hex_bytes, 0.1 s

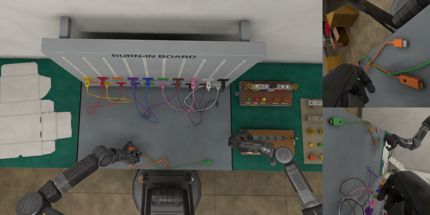R 355 1112 22, -33 59 74, -91 0 -41, 16, tips 17 25 106, 17 69 108, 7 44 74, -10 40 66, -21 39 60. L -116 1199 -49, 42 70 57, -52 -33 79, 17, tips 17 -24 107, 17 -69 107, 6 -44 74, -10 -40 66, -21 -40 59. Base. Camera 1275, 1 99 13, 100 -1 0

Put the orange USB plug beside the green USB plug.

800800800800800800D428008008008008008008008008008008008008008008008237C77E78A7840878D36800800800800800800800800800800800800800800800800800800
